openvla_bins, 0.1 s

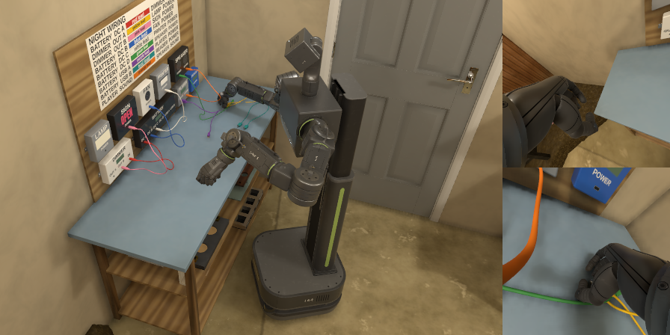R -165 -341 2538, -12 82 57, -52 -54 67, 10, tips 14 24 90, 14 56 92, 5 36 63, -8 34 55, -18 33 50. L -149 50 1592, -10 69 72, 85 -31 41, 12, tips 14 -22 91, 14 -57 91, 5 -36 62, -8 -34 56, -18 -33 50. Base. Camera 2120, 3 -77 -64

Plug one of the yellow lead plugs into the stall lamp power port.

132 127 130 128 128 128 29 128 128 128 128 128 128 128 128 128 128 128 128 128 128 128 128 128 128 128 128 128 37 128 128 128 128 128 128 128 128 128 128 128 128 128 128 128 128 128 128
